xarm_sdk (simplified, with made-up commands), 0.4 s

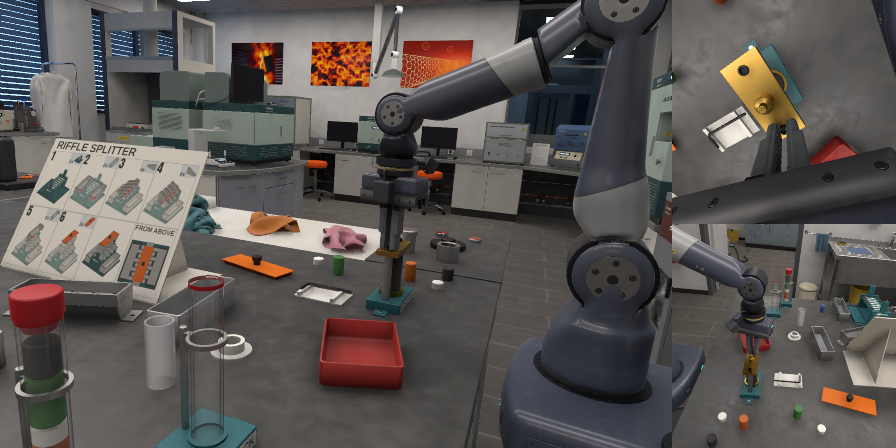R 404 8 130, 0 0 -100, -98 18 0, 9. Base. Camera 126 781 341, 44 -87 -22, -89 -46 5
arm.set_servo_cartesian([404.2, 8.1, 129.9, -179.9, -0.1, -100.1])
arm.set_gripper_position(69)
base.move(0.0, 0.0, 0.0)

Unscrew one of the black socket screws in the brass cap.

arm.set_servo_cartesian([404.1, 8.1, 130.7, -179.9, -0.1, -44.5])
arm.set_gripper_position(0)
base.move(-0.1, 0.0, 0.0)
